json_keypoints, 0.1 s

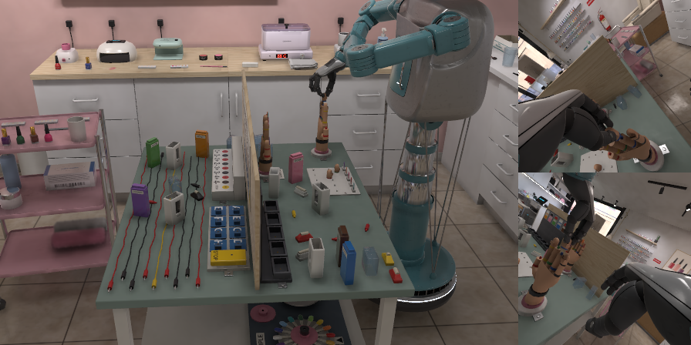R 385 -196 207, 28 36 -89, 84 36 41, 58, tips 15 10 124, 21 83 125, 4 83 125. L 405 -24 256, 1 1 -100, -96 -28 -1, 5, tips 15 -35 124, 21 -56 125, 4 -55 125. Base. Camera 765 1960 921, -5 -89 -45, -100 5 0
{"right": {"points": [351.5, -239.2, 313.6, 352.1, -210.0, 190.8, 417.9, -181.9, 222.8], "thumb": [14.8, 10.0, 124.2], "index": [21.2, 83.3, 125.5], "middle": [3.6, 83.5, 125.2]}, "left": {"points": [404.0, -24.8, 376.0, 393.2, -27.1, 255.9, 417.4, -20.1, 256.2], "thumb": [15.4, -35.4, 124.2], "index": [20.9, -56.3, 125.4], "middle": [3.8, -54.9, 125.0]}, "base": [0.0, 0.0, 0.000]}

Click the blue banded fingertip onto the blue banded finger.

{"right": {"points": [351.5, -239.0, 313.5, 352.1, -209.8, 190.7, 417.9, -181.7, 222.7], "thumb": [14.8, 10.1, 124.2], "index": [21.2, 83.1, 125.5], "middle": [3.6, 82.8, 125.2]}, "left": {"points": [399.8, -25.4, 372.0, 394.5, -25.1, 251.7, 414.2, -21.6, 252.5], "thumb": [14.6, -42.9, 122.1], "index": [20.5, -52.1, 124.1], "middle": [4.1, -51.0, 123.0]}}
